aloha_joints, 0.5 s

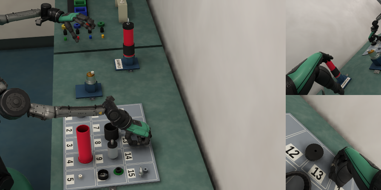R joints 24 38 -15 57 38 -40 6, 545 -480 -1, 0 0 -100, 97 -24 0, 1, tips 17 34 106, 18 56 108, 6 43 70, -10 41 62, -21 40 56. L joints 35 18 -7 52 104 -62 -92, 620 165 154, 39 -60 -70, -39 59 -71, 96, tips 15 12 123, 21 -106 124, 4 -106 125, -12 -107 122, -28 -104 102. Torso joints 341. Base. Camera -124 -1665 1184, 41 71 -58, 86 -50 0
[0.605, 0.319, -0.126, 0.911, 1.810, -1.082, -1.608, 1.00, 0.015, 0.012, 0.123, 0.021, -0.106, 0.124, 0.004, -0.106, 0.125, -0.012, -0.107, 0.122, -0.028, -0.104, 0.102, 0.410, 0.665, -0.255, 1.000, 0.659, -0.703, 0.106, 0.01, 0.017, 0.034, 0.106, 0.018, 0.056, 0.108, 0.006, 0.043, 0.070, -0.010, 0.041, 0.062, -0.021, 0.040, 0.056, 0.341, 0.000, 0.000, 0.000]

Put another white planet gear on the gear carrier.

[0.604, 0.319, -0.125, 0.911, 1.810, -1.083, -1.609, 1.00, 0.015, 0.012, 0.123, 0.021, -0.106, 0.124, 0.004, -0.106, 0.125, -0.012, -0.107, 0.122, -0.028, -0.104, 0.102, 0.370, 0.715, -0.245, 1.183, 0.658, -0.825, 0.149, 0.00, 0.017, 0.035, 0.106, 0.019, 0.054, 0.107, 0.006, 0.043, 0.068, -0.011, 0.042, 0.061, -0.021, 0.040, 0.055, 0.341, 0.000, 0.000, 0.000]
